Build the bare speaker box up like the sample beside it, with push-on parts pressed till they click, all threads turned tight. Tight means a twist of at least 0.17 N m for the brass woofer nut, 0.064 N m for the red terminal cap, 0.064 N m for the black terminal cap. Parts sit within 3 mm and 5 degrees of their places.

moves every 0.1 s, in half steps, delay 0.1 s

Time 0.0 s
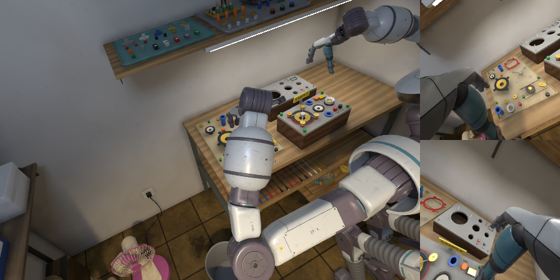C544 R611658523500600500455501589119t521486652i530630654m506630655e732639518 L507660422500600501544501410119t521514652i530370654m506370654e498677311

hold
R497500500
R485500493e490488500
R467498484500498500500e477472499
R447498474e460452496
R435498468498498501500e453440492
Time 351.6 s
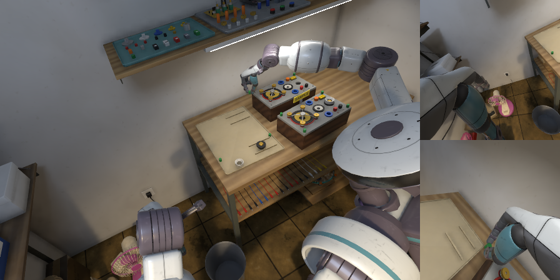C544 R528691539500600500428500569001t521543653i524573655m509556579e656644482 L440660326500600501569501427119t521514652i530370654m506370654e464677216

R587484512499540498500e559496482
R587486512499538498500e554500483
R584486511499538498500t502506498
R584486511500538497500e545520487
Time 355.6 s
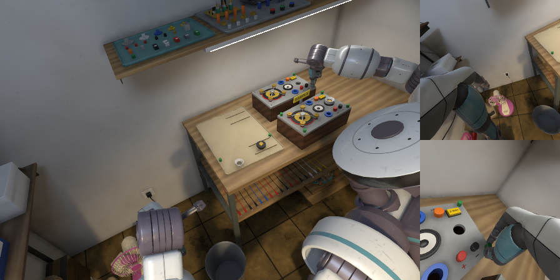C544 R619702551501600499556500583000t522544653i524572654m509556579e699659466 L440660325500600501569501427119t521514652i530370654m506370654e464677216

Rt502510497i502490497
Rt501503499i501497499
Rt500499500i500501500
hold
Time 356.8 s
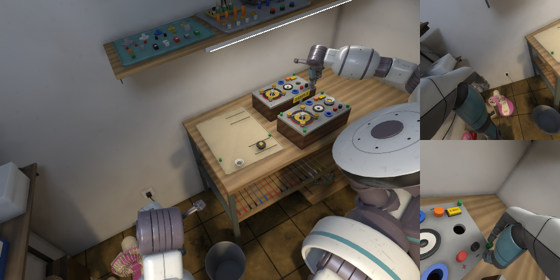C544 R619702551501600499556500583011t521536653i523580655m509555583e699659466 L440660326500600501569501427119t521514652i530370654m506370654e464677216

R500474500502500499500m500499505
R496468498509500496500
R495470496516500491500
R496482498513500493500m500501503
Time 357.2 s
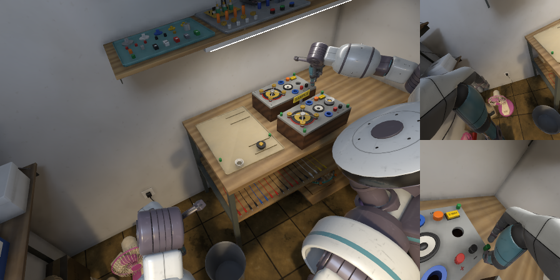C544 R619698551502600502556497583011t521535653i523580655m509554590e699658466 L440660326500600501569501427119t521514652i530370654m506370654e464677216

hold
hold
Ri500499500
Rt500504500i500496500
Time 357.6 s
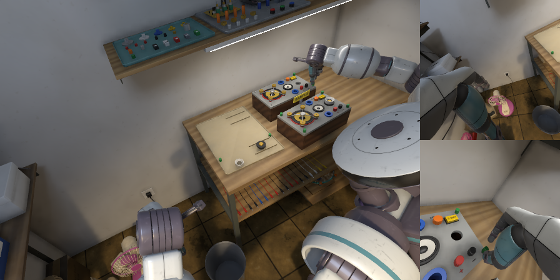C544 R618695551505600507556491582012t521535653i523580655m509554593e699658466 L440660326500600501569501427119t521514652i530370654m506370654e464677216

hold
Ri501496500
Rt500503500i501495500
Rt500503500
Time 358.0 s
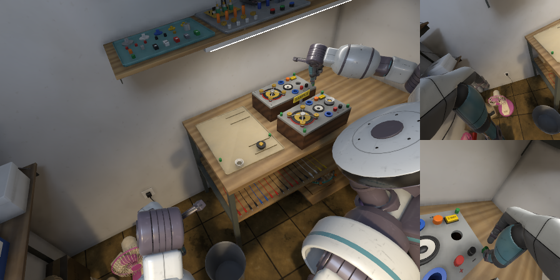C544 R618696551505600507556491582006t521539653i524576655m509555593e699658466 L440660326500600501569501427119t521514652i530370654m506370654e464677216

Ri500496500
Rt500503500i500496500
Rt500503500i500496500
Rt500503500i501495500
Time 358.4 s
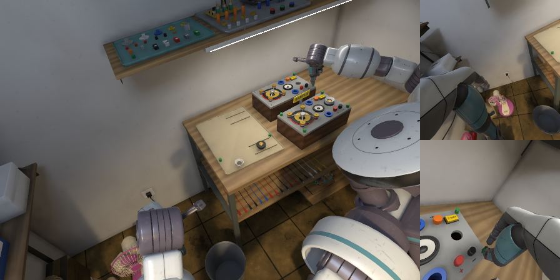C544 R618696551505600507556491582001t522542653i524572655m509555593e699658466 L440660326500600501569501427119t521514652i530370654m506370654e464677216

Rt500503500i501495500
Rt500503500i501496500
Rt499503500i500497500
Rt500503500
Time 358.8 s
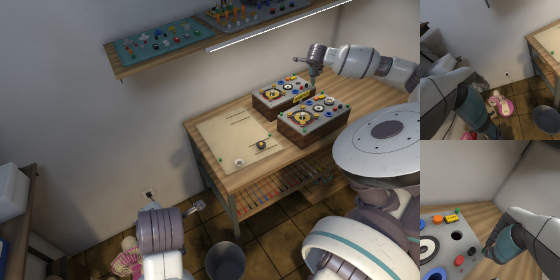C544 R618696551505600507556491582000t522545653i525566655m509555593e699658466 L440660326500600501569501427119t521514652i530370654m506370654e464677216

Rt500503501
R500506500t500504501
R500512500t500503500
R501514502t500505498i501495498m500500499
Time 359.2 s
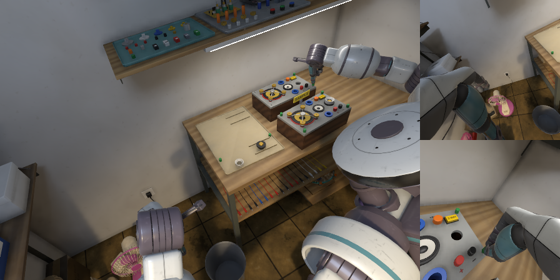C544 R618696551505600507556491582000t521548654i525566655m509555593e699658466 L440660326500600501569501427119t521514652i530370654m506370654e464677216

R501514502t500503499i500497499
R504518502t501507497i502488496m500500497
R504520502t501506498i502489497m500500497
R505524504i502492498
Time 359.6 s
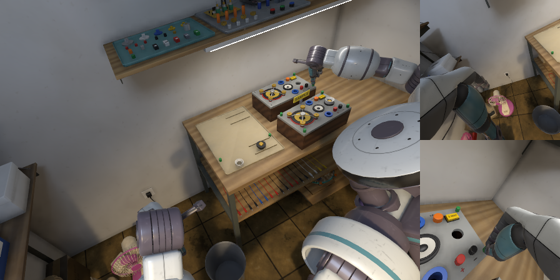C544 R618698551505600507556491582000t521550653i525566655m509555592e699659466 L440660325500600501569501427119t521514652i530370654m506370654e465677216

R503528505t501507498i501492497m500500498
R505532507499500498500i501493498
R506538508t501509498i501490497m500500498
Rt502510497
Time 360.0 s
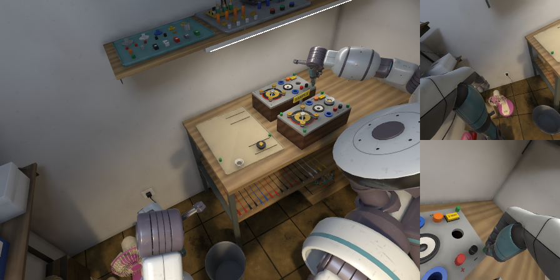C544 R619699552505600508556491582000t521549653i525565655m509555589e699659465 L440660325500600501569501427119t521514652i530370654m506370654e465677216

hold
Rt502510497i502489496m500500499
R507530507t501508498i501493498
R507528507
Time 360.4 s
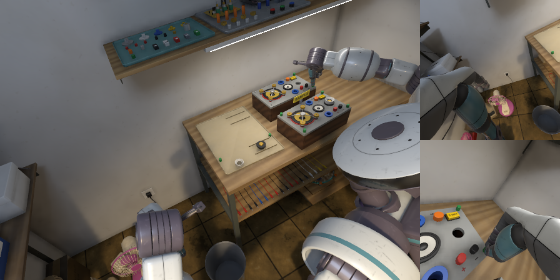C544 R619700552505600508556491582000t521547653i525562654m509555587e699659465 L440661325500600501569501427119t521514652i530370654m506370654e464677216

R505518504
R502508503i501494498m500500501
R500496500
R499484498
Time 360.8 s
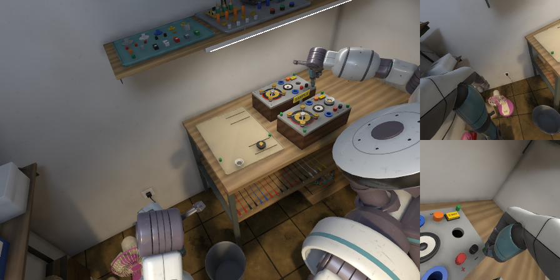C544 R619700552505600508556491582000t521546654i526561654m509555587e699659465 L440661325500600501569501427119t521514652i530370654m506370654e464677216

R499468498
R499458498t501504499i500501500m500500502
R499470498m500500503
hold
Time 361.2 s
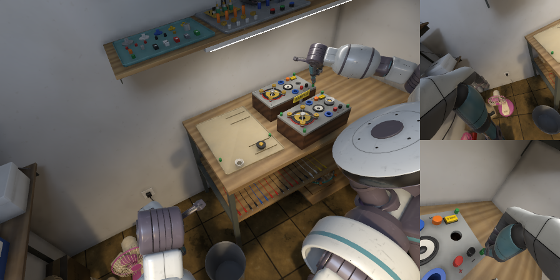C544 R619694551505600507556491582000t521547654i525562654m509555588e699659466 L440660326500600501569501427119t521514652i530370654m506370654e464677216

Rt501505499m500500502
hold
hold
Rt501504499i500502501
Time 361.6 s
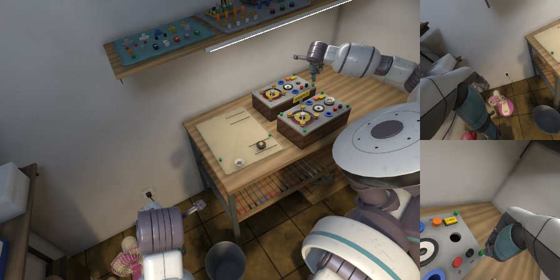C544 R618693551505600507556491582000t521547654i526562654m509555591e699658466 L440660326500600501569501427119t521514652i530370654m506370654e464677216

Rt500493501i500510502m499500510
Rt500474503i501539505m498507533
Rt497451500i502556501m498539556
Rt501450498i504558497m500568552
Rt501464496i507533495m501566530
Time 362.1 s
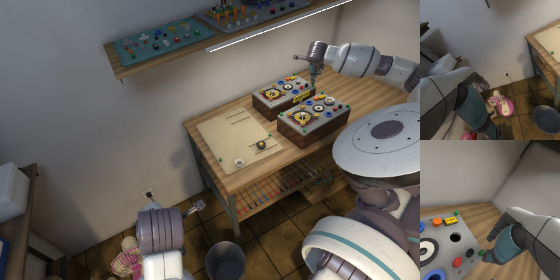C544 R618693551505600507556491582034t520524657i526595659m507562625e698658466 L440660326500600501569501427119t521514652i530370654m506370654e464677216

Rt502481496i506515496m504541507
Rm502517499
hold
hold
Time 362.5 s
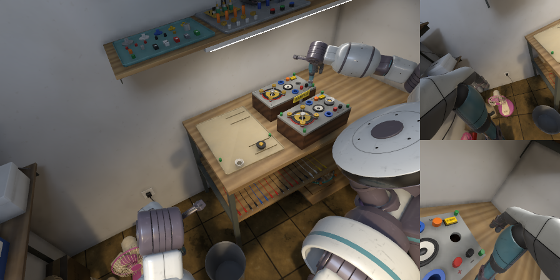C544 R618693551505600507556491582119t521488652i533629654m509627655e698658466 L440660326500600501569501427119t521514652i530370654m506370654e464677216

Rt500499500
R499490498t500508501i500493501m500496500e500492497
R494468495500498500500t500512501i500490501m500493500e496486501
R482446481500494500500t500514501i500488501m500490500e494482502
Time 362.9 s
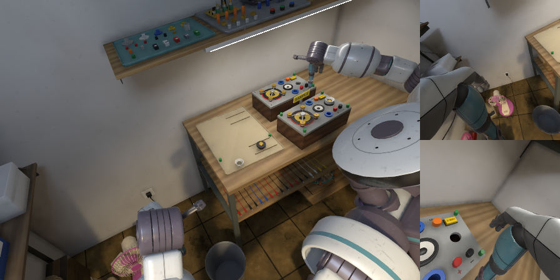C544 R618692551505600507556491582119t521488652i533628654m509629654e698658466 L440660326500600501569501427119t521514652i530370654m506370654e465677216

R462440464500490500500t500512500i501489500m500489500
R444446446498484501500t500511500i501489500m500489500
R432466436497480500500t500511500i500489500m500489500
R428482431497480500500t500508500i500489500m500489500
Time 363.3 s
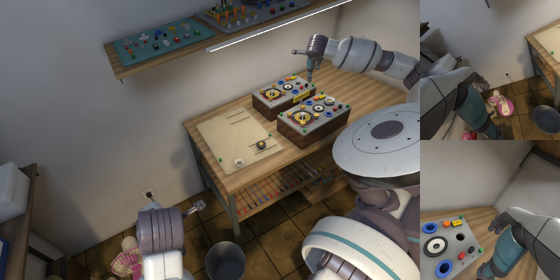C544 R611681544504600508550491586090t521505653i534613655m509616654e696654467 L440660325500600501569501427119t521514652i530370654m506370654e464677216

R424496429497478502500t500506500i500495500m500489500
R424504429497478502500t500504500i500495500m500490500e478488511
R424508429496478501500t500504500i500496500m500495500e477484512
R424512429496478501500t500499500i500499500m500501500e475486513
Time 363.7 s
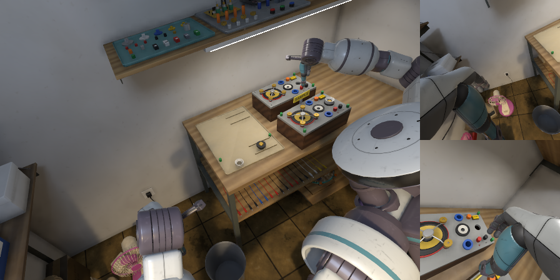C544 R595679529503600507536493593070t521513653i534603655m509603654e693652469 L440660326500600500569501427119t521514652i530370654m506370654e464677216

R424518429496478501500t500507500i500496500m500498500e473488514
R426522430497478502500t500500501i500499500m500499500e469490515
R426522430497480502500t500503500i500498500e467488516
R428526431496480501500t500499500m500499500e461490518
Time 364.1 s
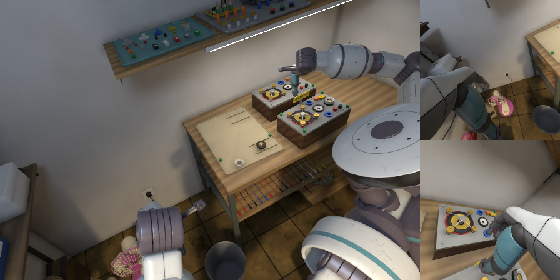C544 R579682514501600506520494598062t522517653i534599655m509601654e686649472 L440660326500600500569501427119t521514652i530370654m506370654e464677216

R426526430496478501500e457490519
R427530432496478501500m500499500e454488518
R428532431496480501500
R428532434497480502500
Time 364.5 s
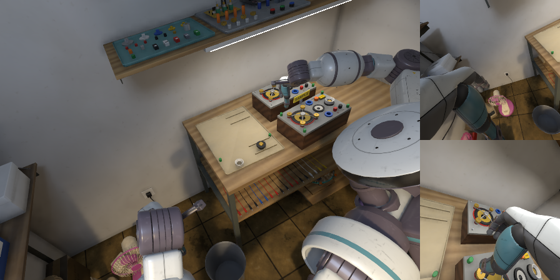C544 R564688499501600503505496600062t521517653i534599655m509600654e677647476 L440660326500600500569501427119t521514652i530370654m506370654e464677216

R428534434498478501500
R429538432497480500500e440492519
R429540432496480501500e436492517
R431540434496480501500e436500517
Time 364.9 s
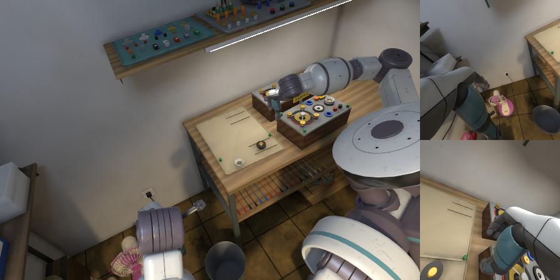C544 R549695484501600502490498599062t521516653i534599655m509600654e664646480 L440660326499600500569501427119t521514652i530370654m506370654e464677216

R432544436498480501500e433504516
R438552441498482501500e439506514
R449562453498486501500e445518512
R465566468497490500500e458526510
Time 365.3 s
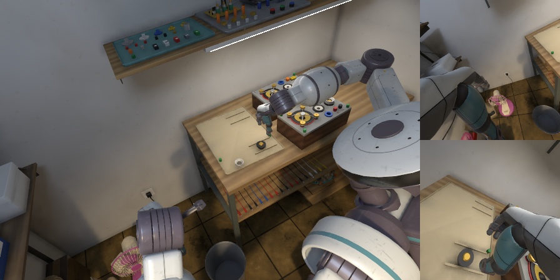C544 R534705470500600501476499597062t521516653i534599655m509600654e650646484 L440660326499600500569501427119t521514652i530370654m506370654e465677216

R483558487e479522505
R498542497e498518504
R503518500e503508500
hold
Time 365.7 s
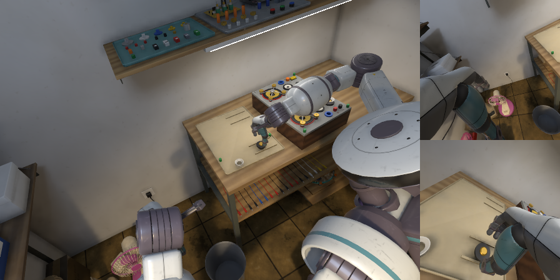C544 R530716466501600500472501596062t521516653i534599655m509600654e643650485 L440660326500600501569501427119t521514652i530370654m506370654e464677216

hold
hold
R500514503
R501528504501498502500
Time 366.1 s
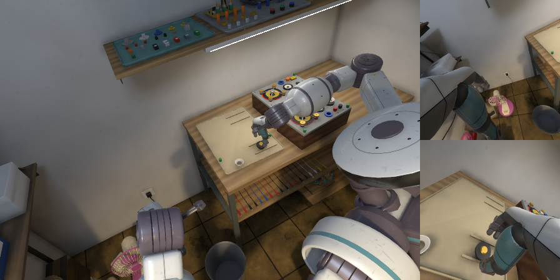C544 R530717466501600500472501596062t521516653i534599655m509600654e644651485 L440660325500600501569501427119t521514652i530370654m506370654e464677216

R500536503
R498534501
R500526500
R500516500
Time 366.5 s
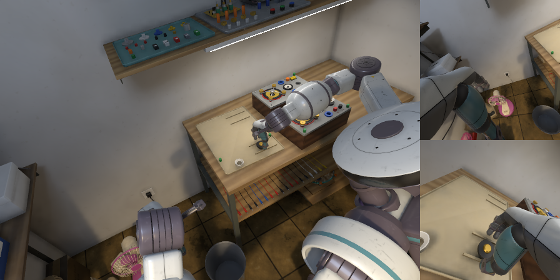C544 R530724467500600500471500596062t521516653i534599655m509600654e644654485 L440660326500600501569501427119t521514652i530370654m506370654e464677216

R500506500
hold
Rt500502500i500498500m500498500
Rt500505500i500495500m500495500
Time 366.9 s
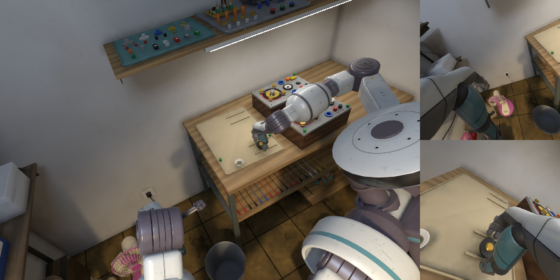C544 R530726467500600500471500596062t521516653i534599655m509600654e644655486 L440660326500600501569501427119t521514652i530370654m506370654e464677216

hold
Rt500504500i500495500m500495500
Rt500504500i500495500m500495500
Rt500504500i500495500m500495500
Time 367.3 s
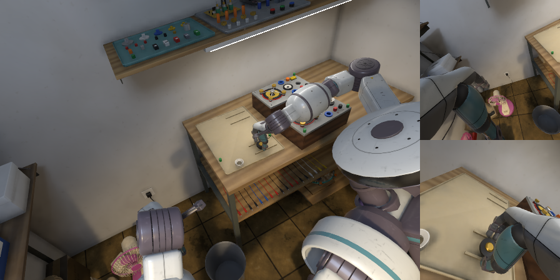C544 R530726467500600500471500596052t522521653i534593655m509594654e644655486 L440660326500600501569501427119t521514652i530370654m506370654e464677216

Rt500504500i500495500m500495500
Rt500504500i500495500m500495500
Rt500499500i500499500m500495500
Rt500503500i500499500m500499500
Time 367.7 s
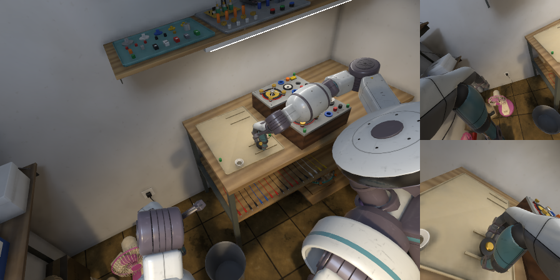C544 R530726467500600500471500596045t522524654i534588655m509589655e644655485 L440660326500600501569501427119t521514652i530370654m506370654e464677216

Rt500508498i500497499m500499499
Rt501514498i499495499m500497499
hold
R500496500t501512498i499493499m500494498e503490500
R500488500
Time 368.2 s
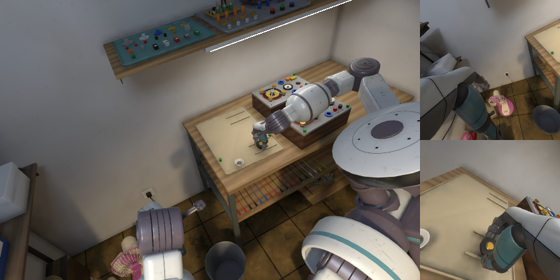C544 R530726467500600500471500596043t521526653i534588655m509589655e644655485 L440660326500600501569501427119t521514652i530370654m506370654e464677216

R500480500
R500474500
R500472500
R500470500
